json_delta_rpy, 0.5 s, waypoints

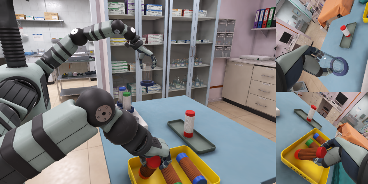R 420 -423 105, 3 26 -97, 100 -7 2, 32, tips 14 17 104, 17 62 105, 4 61 106, -10 56 102. L 632 46 292, 0 1 -100, -85 53 0, 48, tips 14 -10 104, 18 -70 105, 4 -70 105, -10 -64 102. Base. Camera 239 -758 438, 37 88 -31, 92 -39 -1

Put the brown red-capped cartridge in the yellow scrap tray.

{"right": {"position": {"x": -2.1, "y": -28.4, "z": -55.1}, "rotation": {"roll": -14.9, "pitch": 1.5, "yaw": -0.1}, "grip": 0.20, "thumb": {"thumb_x": -0.1, "thumb_y": 26.9, "thumb_z": -8.0}, "index": {"index_x": -0.6, "index_y": -16.2, "index_z": -3.9}, "middle": {"middle_x": 0.5, "middle_y": -12.2, "middle_z": -4.3}, "ring": {"ring_x": 0.7, "ring_y": -5.1, "ring_z": -1.4}}, "left": {"position": {"x": 1.4, "y": -0.9, "z": -0.5}, "rotation": {"roll": 0.0, "pitch": 0.1, "yaw": 0.0}, "grip": 0.40, "thumb": {"thumb_x": 1.0, "thumb_y": -29.0, "thumb_z": -7.0}, "index": {"index_x": -0.5, "index_y": 18.6, "index_z": -2.9}, "middle": {"middle_x": 1.2, "middle_y": 10.8, "middle_z": -2.0}, "ring": {"ring_x": 0.0, "ring_y": -0.1, "ring_z": -0.1}}}
